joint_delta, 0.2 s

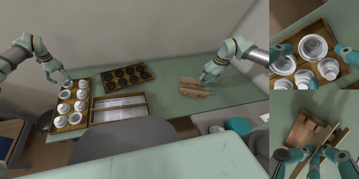R joints 84 78 -92 92 -122 99 6, 426 -526 102, 0 0 -100, -93 37 0, 0, tips 0 -8 146, 4 4 146, -5 4 146. L joints 84 39 -88 57 -126 104 -14, 619 363 104, 0 0 -100, 100 0 0, 79, tips 0 47 147, 41 -24 147, -41 -24 147. Torso joints 387. Base. Camera 98 -15 592, 57 -11 -81, -19 -98 0

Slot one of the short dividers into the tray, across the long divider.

R564478472601487548490550t500533474i463477457m536477458 L501499500498500501498501t500500500i500500500m500500500 T499 B500500500
